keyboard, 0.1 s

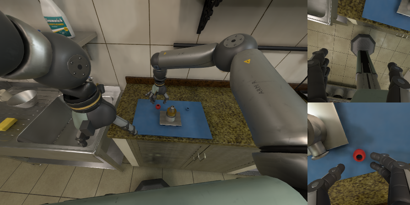R 36 530 496, 1 100 0, -96 1 28, 56, tips 0 -41 145, 23 34 146, 0 33 146, -23 102 130. L -138 307 144, 0 100 0, 99 0 10, 126, tips 0 76 145, 23 -74 147, 0 -74 147, -23 -74 147. Base. Camera 609, 0 74 67, 100 0 0

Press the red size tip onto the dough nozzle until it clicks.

R> f1
